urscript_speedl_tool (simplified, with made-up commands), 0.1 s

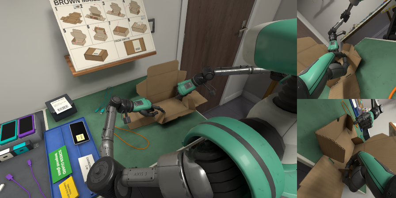R 178 628 765, -17 90 40, -92 0 -40, 0, tips 16 36 106, 20 49 108, 6 46 60, -10 43 56, -22 41 51. L 7 610 594, 39 91 16, -83 42 -36, 0, tips 33 -78 94, 29 -110 122, 6 -40 64, -10 -38 59, -22 -38 55. Base. Camera 1502, -1 64 77, 100 2 0

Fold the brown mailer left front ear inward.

right: speedl(in_tool([0.000, 0.000, 0.000, 0.00, 0.00, 0.00]), a=5)
right: rq_move(255)
right: set_thumb([0.000, 0.000, 0.000])
right: set_index([0.000, 0.000, 0.000])
right: set_middle([0.000, 0.000, 0.000])
right: set_ring([0.000, 0.000, 0.000])
right: set_little([0.000, 0.000, 0.000])
left: speedl(in_tool([0.031, -0.070, -0.021, 0.09, 0.34, -0.18]), a=5)
left: rq_move(255)
left: set_thumb([0.000, 0.000, 0.000])
left: set_index([0.000, 0.000, 0.000])
left: set_middle([0.000, 0.000, 0.000])
left: set_ring([0.000, 0.000, 0.000])
left: set_little([0.000, 0.000, 0.000])
set_base([0.000, 0.000, 0.00])
